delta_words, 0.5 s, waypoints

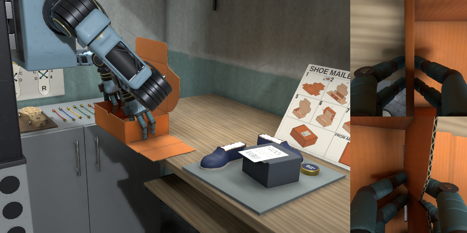R -93 483 1302, 38 92 -8, 53 -29 -79, 0, tips 19 -9 129, 19 6 130, -19 9 131, -19 -6 129. L -228 455 1509, 19 97 14, 55 1 -83, 3, tips 19 10 128, 19 -9 128, -19 -8 128, -19 11 128. Base. Camera 1376, 0 31 95, 100 -1 0

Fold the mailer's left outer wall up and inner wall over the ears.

R up 14 tipaway 5 tipleft 3 open 31t500480501i500522501m500520500r500479501 L down 17 near 1 tipaway 5 tipleft 3 close 3t500494498i500510495m500507497r500498499
